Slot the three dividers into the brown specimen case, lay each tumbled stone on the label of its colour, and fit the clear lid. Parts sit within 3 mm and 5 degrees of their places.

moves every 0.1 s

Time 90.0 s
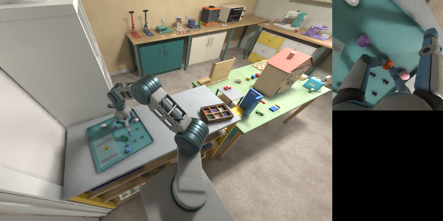C549 R426680383500600500591500541019t500480657i615500646m500518658r385500646e477577349 E475549

R501478500i496500503r505500504
R505466501501501501500i496500503r507500504
R512457502503503502500i499500500
R527462503508506504500i502500499r502500501
R542474506513508506500i500500499r502500501
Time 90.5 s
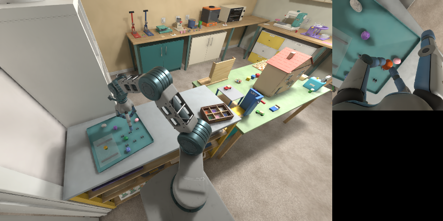C549 R434662385495599509593501536019t500480657i613500648m500518658r392500650e488566343 E475549

R551484507515510508500i497500502
R553489508515510509500i498500501
R553492508514510509500i496500503
R553493508513511509500
R554495508510511507500e544491480
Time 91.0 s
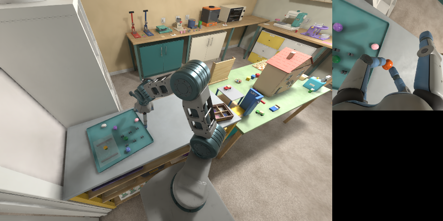C549 R462657390483591537598511518019t500480657i608500651m500518658r393500651e515554331 E475549

R553496508507511505500i499500500
R553498509505511503500i501500499
R552499509502511501500
R552500509500512500500i499500500m500493496
R553499510500512499500
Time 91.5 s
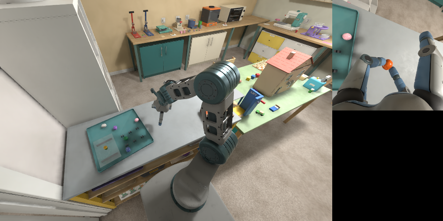C549 R491656395489588545599514498019t500480657i608500650m500518658r393500651e531551324 E475549

R552500510500512499500
R553500509500512499500
R553500509500512499500
R552500509500513500500
R552501510500512500500
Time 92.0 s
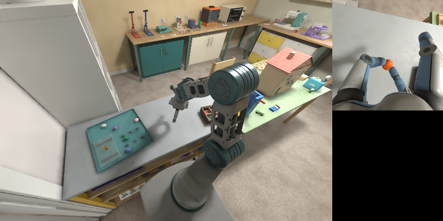C549 R520656400500588547596513475019t500480657i606500651m500518657r393500651e541550321 E475549

R553501510498511500500
R553502510495511501500
R552504510492511502500
R552506511489510503500
R553507511486509504500e522513522
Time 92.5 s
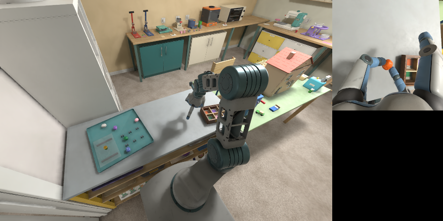C549 R549658405504594533589511455019t500480657i607500651m500518657r393500651e550552326 E475549

R553509511484509504500
R553510511483509504500
R548513512483508504500
R544516510485507503500
R530517506490505501500
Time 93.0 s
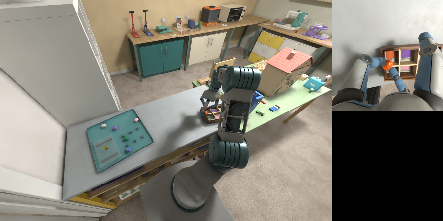C549 R574665410500600503581502441019t500480657i607500651m500518657r393500651e562564344 E475549

R515515503495503500500
R505510501
R502506500
hold
R500500500500500500500
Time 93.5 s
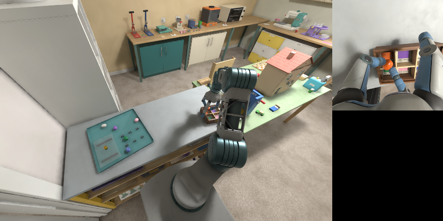C549 R577669410500600500580500440019t500480657i607500651m500518657r393500651e564568349 E475549

hold
hold
hold
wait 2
R500505500
R500510500
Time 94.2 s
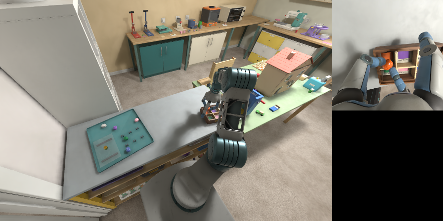C549 R577671410500600500580500440019t500480657i607500651m500518657r393500651e564568349 E475549

R500515500
R500517500
R500516500
R500513500
R500508499
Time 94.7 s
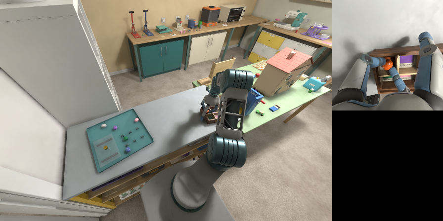C549 R577679410500600500580500440019t500480657i607500651m500518657r393500651e564572352 E475549

R500505499
hold
hold
hold
Rt500502499m500497499
Rt500499500m500499500
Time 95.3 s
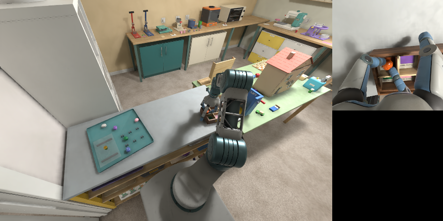C549 R577679410500600500580500440019t500481657i607500651m500518657r393500651e564572353 E475549

Rt500498500m500502500
hold
hold
hold
Rm500502500
R499500501t500497501
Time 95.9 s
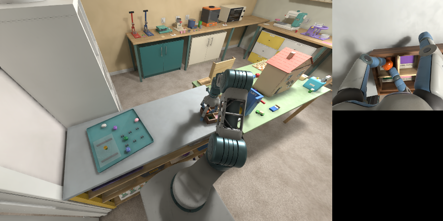C549 R577679410500600500580500440020t500480657i607500651m500519657r393500651e564572353 E475549

R499499501
Rm500502501
R500496500t500497501m500502501
R500492500t500496501
R500486500
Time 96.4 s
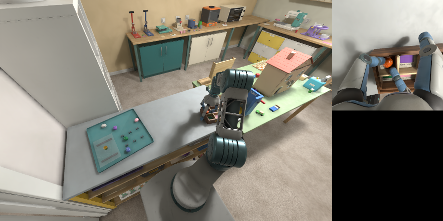C549 R577678410500600500580500440025t500477657i607500651m500521658r393500651e564571352 E475549

R500480500t500501500i508500495r492500495e500494492
R500482500i512500492r489500493
R500490499i514500490r487500490
R500498500r490500492
Ri507500495r493500494
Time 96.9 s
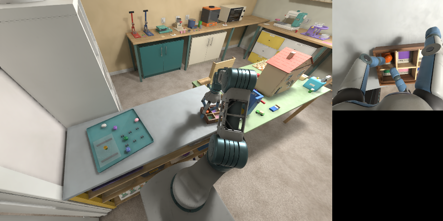C549 R577671410500600500580500440024t500478657i620500642m500522658r381500642e564568349 E475549

hold
R497494499t500491500i503500498m500509500
R493483499502499500500r499500499
R482477496506497499500
R467477491510494499500
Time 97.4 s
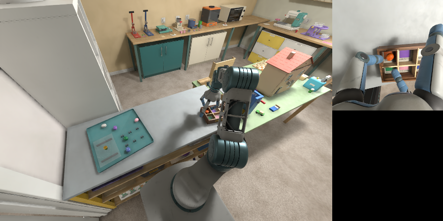C549 R573665409501600504581502441040t500470657i624500638m500529658r376500638e562564345 E475549

R454481488513492498500
R449487488515492497500
R448491488516492497500
R448493487515492497500
R447494487514491497500e485491473
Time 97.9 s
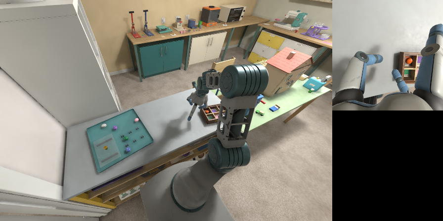C549 R547658404503595532589512456042t500469657i624500638m500530658r376500638e551552326 E475549

R447495488512491498500
R448495487509491498500
R447497489506491499500
R447498489503491500500
R448499488501490501500
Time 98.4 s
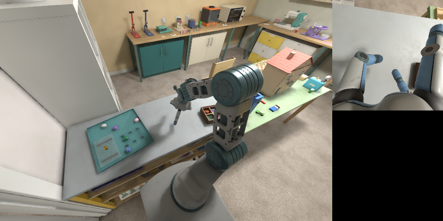C549 R518656398499588547595515473042t500469657i624500638m500530658r376500638e542550320 E475549

R447500489499490501500
R447500489499490501500
R448500489499490501500
R448500489499490502500
R448500489500489502500
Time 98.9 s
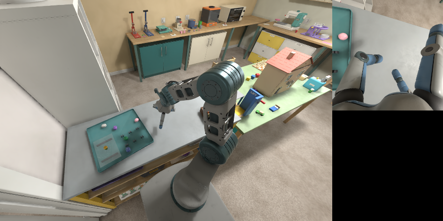C549 R490656392489589544598517491042t500469657i624500638m500530658r376500638e532550323 E475549

R447500489500489502500
R448500489500490502500
R448501489500490502500
R448502489499490500500
R448503489497491499500e471510509
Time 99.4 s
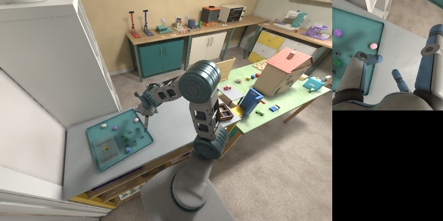C549 R461656386479589541598519510042t500469657i624500638m500530658r376500638e519552326 E475549

R447505490495492497500
R448507490493492495500
R447510490491492493500
R448512490490493491500
R448512490489493491500
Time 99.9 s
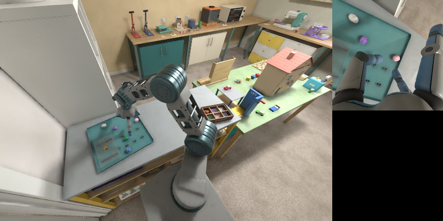C549 R433661380484596525597510522042t500469657i624500638m500530658r376500638e496560334 E475549

R448513491488494491500
R450516491487494491500
R452519492488494492500
R463519494491495494500
R479517496495497497500
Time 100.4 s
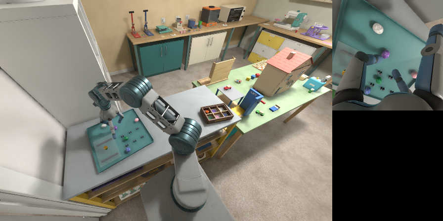C549 R408670374499600502595500532042t500469657i624500638m500530658r376500638e468575342 E475549

R491512498498499499500
R497508500
R498505500
hold
hold
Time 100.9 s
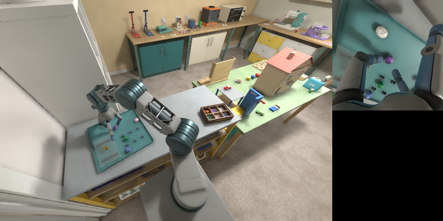C549 R405674374500600500595500533042t500469657i624500638m500530658r376500638e463579343 E475549

hold
hold
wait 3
R501506501t500505500m500494500
R502513503
R502517503499501500500t500505500e499511505
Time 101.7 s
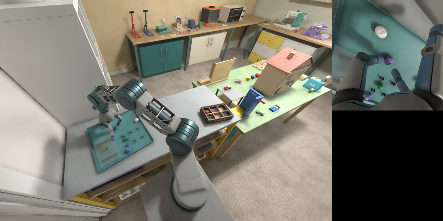C549 R406677375500600500595500533035t500473658i624500638m500527658r376500638e463580344 E475549

R501516502t500505500m500494500e499510504
R500511501t500505500m500494500e499507502
R500506500t500505500m500494500
Rt500505500m500494500
Rt500505500m500494500
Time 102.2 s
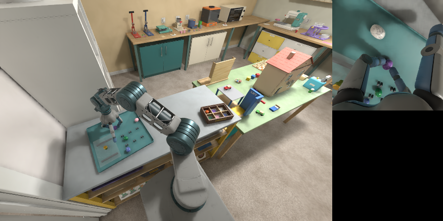C549 R406682375500600499595500532020t500480658i624500638m500519658r376500638e462583345 E475549

Rt500501499m500498499
Rt500504497i498500501m500494496r503500503
R500501500t500503498i501500499m500493496r499500499
Rr499500499
Ri501500499m500494497r499500499
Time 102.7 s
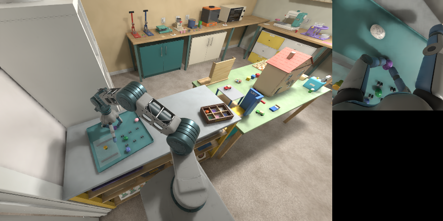C549 R406682375500600499595500532018t500480657i624500638m500518657r376500638e462583345 E475549

Ri501500499r499500499
hold
Rm500495498
Ri501500499r499500499
hold
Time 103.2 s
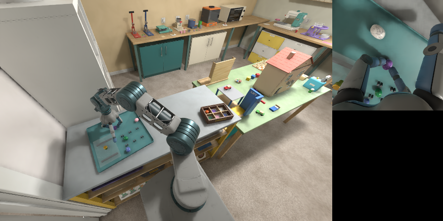C549 R406682375500600499595500532018t500480657i625500637m500518657r375500637e462583345 E475549

hold
hold
R500497500
R500493500
R500486500
R501478500
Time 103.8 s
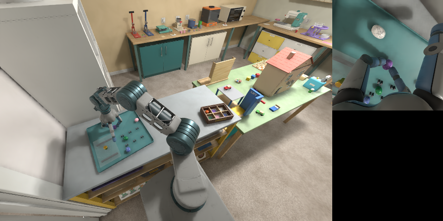C549 R406679375500600499595500532019t500480657i625500637m500518657r375500637e463582345 E475549

R505465501501500501500
R512457502503499502500
R528463505507498503500
R543475508511497505500
R551485509513497507500
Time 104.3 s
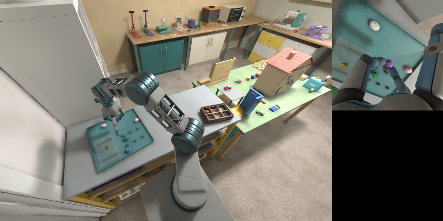C549 R417661378494599510594502534019t500480657i626500636m500518657r375500637e479567340 E475549

R554490509513497507500
R554493510513497506500
R553494510513497506500
R554495510512497505500
R554495509511497503500e546491485
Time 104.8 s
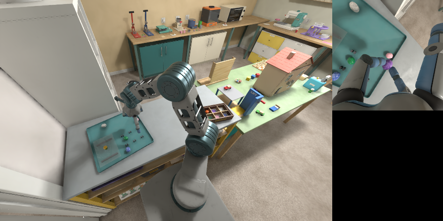C549 R445657383481593533591505541019t500480657i626500636m500518657r375500637e507555331 E475549

R553496510509497500500
R553497510507497498500
R552499511505498496500
R553500511503498494500
R553499511502498493500
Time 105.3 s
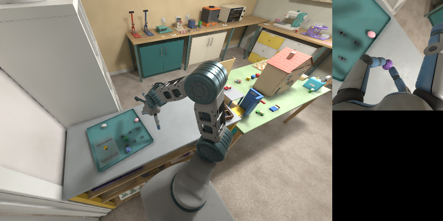C549 R474656389482588543589495546019t500480657i626500636m500518657r375500637e526551324 E475549

R552500511501499492500
R552500511501499492500
R553500511501498492500
R553500511501498492500
R552500512502498492500
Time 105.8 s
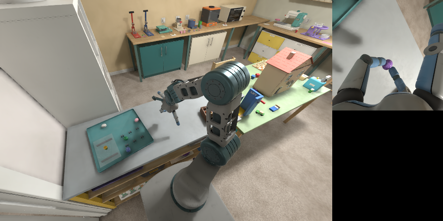C549 R503656395493589545585482549018t500480657i626500636m500518657r375500637e537550322 E475549

R552500512502498492500
R553500511501499492500
R553500510500499492500
R552501511499498493500
R552502511497498495500
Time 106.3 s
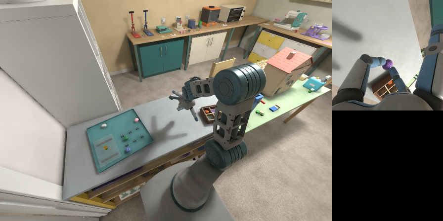C549 R532656401504589546580470552018t500480657i626500636m500518657r375500637e546550321 E475549

R553503512495498496500
R553504512492498497500e520509511
R553505512489498499500
R553506512487498501500
R552507513486498502500
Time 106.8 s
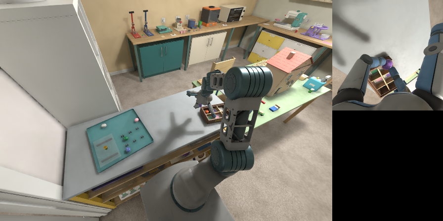C549 R560658407506595530576476560018t500480657i626500636m500518657r375500637e556555329 E475549

R552508513486497502500
R553509512486497502500
R550512512486498502500
R544514511487498501500
R530515508491498501500
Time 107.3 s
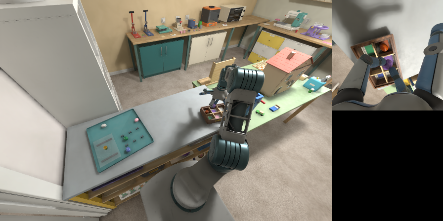C549 R587664413501600504573497568018t500480657i626500636m500518657r375500637e568568347 E475549

R516514504
R506510501499500499500
R502506501
hold
hold
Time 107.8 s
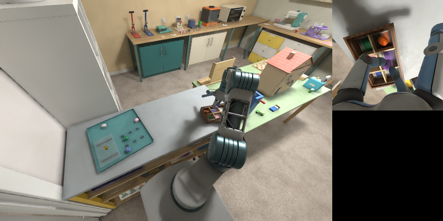C549 R592669414500600500573500568018t500480657i626500636m500518657r375500637e571573352 E475549

R499500500500500500500
R499500500
hold
hold
hold
R500505500
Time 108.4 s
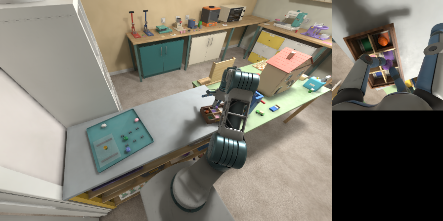C549 R592669414500600500573500569018t500480657i626500636m500518657r375500637e570573352 E475549

R500510500
R500514500
R501516501
R500515500
R500513500
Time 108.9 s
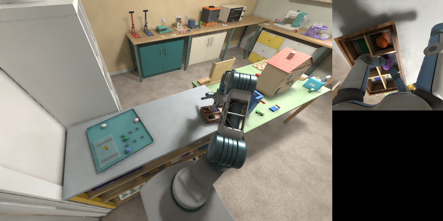C549 R592677414500600500573500568018t500480657i626500636m500518657r375500637e571577354 E475549

R500508500
R500505500
hold
hold
hold
Rt500502499m500497499
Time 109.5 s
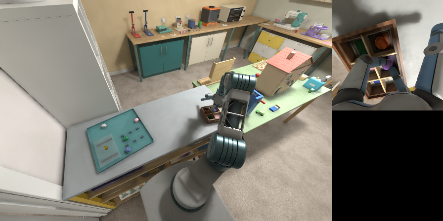C549 R592679414500600500573500569018t500480657i626500636m500518657r375500637e571578355 E475549

Rt500501500m500499500
Rt500498500m500502500
hold
hold
hold
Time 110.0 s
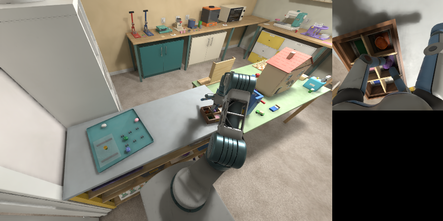C549 R592679414500600500573500569020t500480657i626500636m500519657r375500637e571578355 E475549

Rt500498500m500502500
hold
R500499499t500498501
R500498499m500502501
R500496500t500498501m500502501
R500492500e501499496
R500486500t500501500
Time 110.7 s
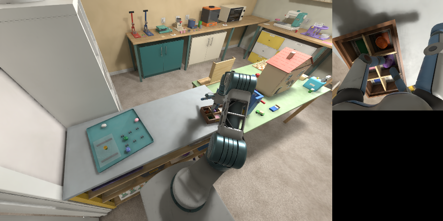C549 R592677414500600500573500569025t500477658i626500636m500521657r375500637e572577354 E475549

R500480499i499500501r501500501
R499482500
R499491500
Ri499500501
R501500501
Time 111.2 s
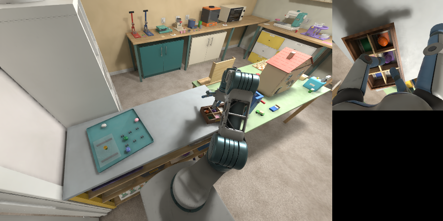C549 R592671414500600500573500568023t500479658i625500637m500521658r375500638e571574352 E475549

hold
hold
R494488499501499500500t500491500m500510500
R486477497503498500500
R470475494507495499500m500508500
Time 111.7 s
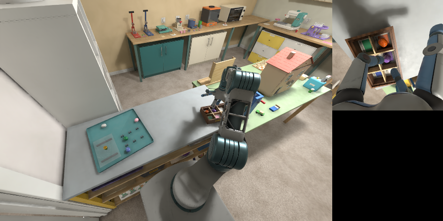C549 R589666413500600502572498570036t500472658i624500638m500527658r376500638e569571349 E475549

R456480491511492498500
R447486490513490497500
R445491489514490497500
R445493489514490497500e479480466
R445493488514490496500e480485469
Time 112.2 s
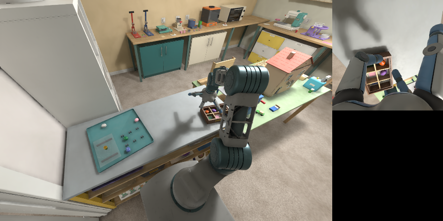C549 R562659409504596526558476578042t500470658i624500638m500530658r376500638e557556332 E475549

R445494488513490496500e480488474
R444495490511490496500e480491480
R444496491509490496500
R445497490507490497500
R444498490504489498500
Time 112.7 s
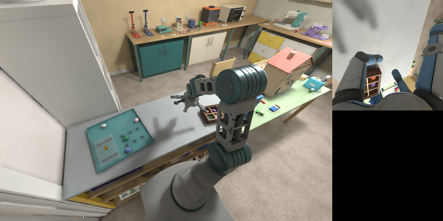C549 R533656404504589546541457580042t500470658i624500638m500530658r376500638e546551322 E475549

R444499490501489499500
R445499491500489500500
R445500491499488501500
R445500491499488501500
R445500491499488501500
